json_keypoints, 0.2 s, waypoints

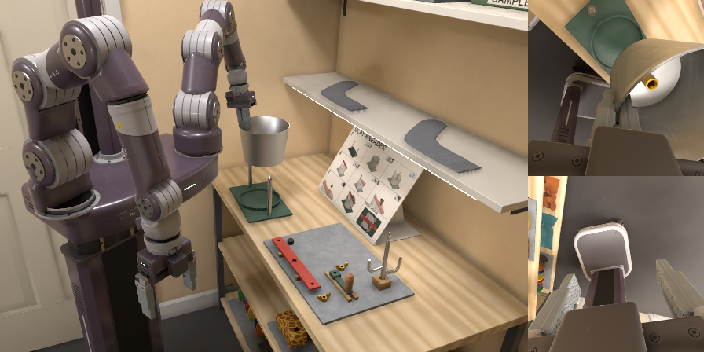R 317 -144 260, 0 0 -100, 0 -100 0, 94. L -114 575 308, 17 2 -99, 97 17 17, 8. Base. Camera 894 -563 882, -56 69 -45, 78 63 1
{"right": {"points": [317.3, -143.7, 379.6, 317.2, -86.7, 259.6, 317.2, -200.7, 259.7]}, "left": {"points": [-134.5, 572.6, 426.5, -100.5, 577.8, 310.7, -127.6, 573.1, 305.9]}, "base": [0.0, 0.0, 0.000]}

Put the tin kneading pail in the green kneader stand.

{"right": {"points": [317.2, -143.9, 379.6, 317.1, -86.9, 259.6, 317.1, -200.9, 259.7]}, "left": {"points": [-153.2, 574.7, 417.5, -122.6, 578.4, 301.0, -142.1, 575.8, 297.6]}, "base": [-0.1, 0.0, 0.000]}
